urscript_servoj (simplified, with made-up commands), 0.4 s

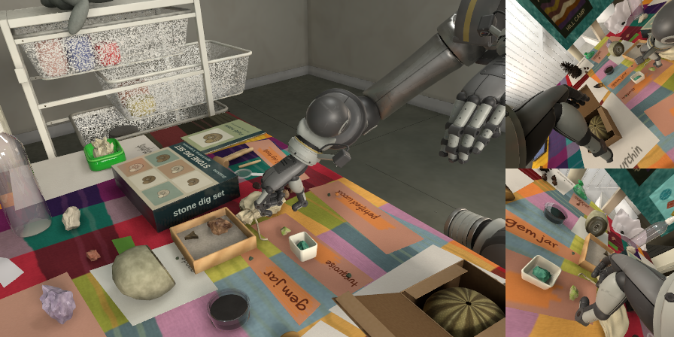R joints 74 35 -32 107 21 -90 48, 752 -223 43, 0 0 -100, 96 -27 0, 24, tips 13 14 90, 13 65 91, 5 37 62, -9 34 56, -17 32 50. L joints 143 32 -85 132 69 -98 98, 597 24 234, 0 0 -100, -100 0 0, 81, tips 13 10 103, 18 -89 104, 3 -90 105, -11 -90 102, -24 -88 86. Torso joints 85. Camera 1080 311 475, -40 -79 -47, -86 50 -9
right: servoj([1.2992, 0.6189, -0.5624, 1.8612, 0.3631, -1.5741, 0.8463])
right: rq_move(178)
right: set_thumb([0.013, 0.014, 0.090])
right: set_index([0.013, 0.065, 0.091])
right: set_middle([0.005, 0.037, 0.062])
right: set_ring([-0.009, 0.034, 0.056])
right: set_little([-0.017, 0.032, 0.050])
left: servoj([2.4877, 0.5499, -1.4884, 2.3052, 1.1979, -1.7040, 1.7150])
left: rq_move(0)
left: set_thumb([0.013, 0.010, 0.103])
left: set_index([0.018, -0.089, 0.104])
left: set_middle([0.003, -0.090, 0.105])
left: set_ring([-0.011, -0.090, 0.102])
left: set_little([-0.024, -0.088, 0.086])
set_torso([0.085])

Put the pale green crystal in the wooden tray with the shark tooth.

right: servoj([1.2866, 0.6233, -0.5645, 1.8544, 0.3672, -1.5438, 0.8295])
right: rq_move(188)
right: set_thumb([0.014, 0.018, 0.090])
right: set_index([0.014, 0.060, 0.091])
right: set_little([-0.018, 0.032, 0.049])
